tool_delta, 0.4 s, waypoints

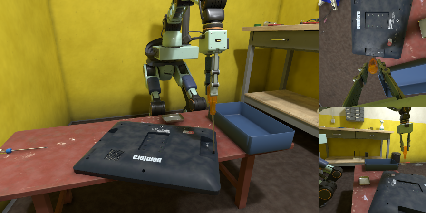R 173 183 643, 2 99 -16, -11 16 98, 32. Camera 443, 0 36 93, 100 1 0

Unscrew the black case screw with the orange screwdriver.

R496493502499499397468
